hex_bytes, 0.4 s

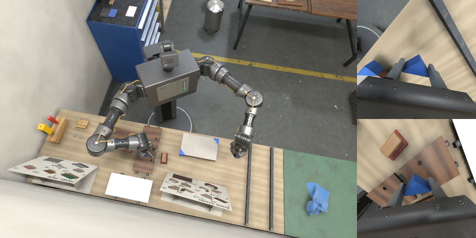R -198 1412 357, 0 100 0, -56 0 -83, 60. L 408 1423 364, 0 100 0, 41 0 -91, 60. Base. Camera 1518, 1 92 40, 100 -1 0

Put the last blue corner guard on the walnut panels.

8FB58C7E27F67F51E18506B18307DD805804B65851800800800
